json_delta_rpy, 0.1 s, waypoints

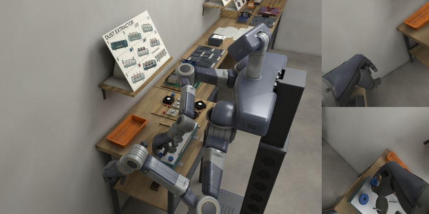R 365 183 67, 0 1 -100, 97 23 0, 8, tips 9 30 124, 16 62 125, 7 45 63, -10 43 56, -22 42 51. L 419 465 153, -1 0 -100, -100 1 1, 11, tips 15 -29 125, 15 -65 126, 7 -44 74, -10 -40 66, -21 -39 60. Base. Camera -69 1030 1064, 36 -72 -59, -90 -45 -1

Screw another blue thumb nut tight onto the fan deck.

{"right": {"position": {"x": -1.4, "y": -0.8, "z": 0.1}, "rotation": {"roll": -0.3, "pitch": 0.0, "yaw": -9.0}, "grip": 0.00, "thumb": {"thumb_x": 21.0, "thumb_y": 34.0, "thumb_z": -16.0}, "index": {"index_x": 5.0, "index_y": -29.1, "index_z": -13.1}, "middle": {"middle_x": 0.0, "middle_y": -0.2, "middle_z": 0.7}, "ring": {"ring_x": -0.1, "ring_y": -0.3, "ring_z": -0.1}, "little": {"little_x": 0.5, "little_y": -0.4, "little_z": 0.3}}, "left": {"position": {"x": -0.3, "y": -0.1, "z": 0.7}, "rotation": {"roll": 0.0, "pitch": -0.5, "yaw": 0.0}, "thumb": {"thumb_x": 0.6, "thumb_y": -0.1, "thumb_z": -0.2}, "index": {"index_x": -0.1, "index_y": 0.1, "index_z": 0.0}, "middle": {"middle_x": -0.1, "middle_y": -0.2, "middle_z": 0.2}, "ring": {"ring_x": -0.1, "ring_y": -0.9, "ring_z": -0.7}, "little": {"little_x": 0.7, "little_y": -0.1, "little_z": 0.0}}, "base": {"forward": -0.1, "left": -0.1, "turn_left": 0.0}}
